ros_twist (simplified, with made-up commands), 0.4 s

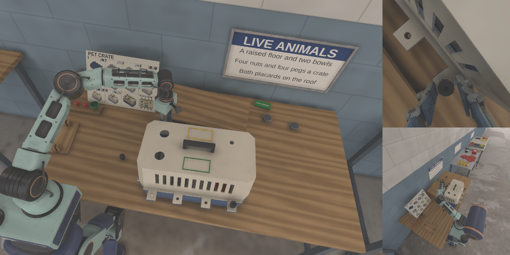R 502 -372 189, -1 0 -100, -94 35 1, 36. Base. Camera -222 -567 1192, 58 6 -81, 17 -98 5

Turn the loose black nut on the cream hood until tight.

twist: {linear: {x: 0.001, y: 0.001, z: 0.000}, angular: {x: 0.02, y: 0.00, z: 2.08}}
gripper: {position: 0.036}
cmd_vel: {linear: {x: 0.000, y: 0.000}, angular: {z: 0.000}}
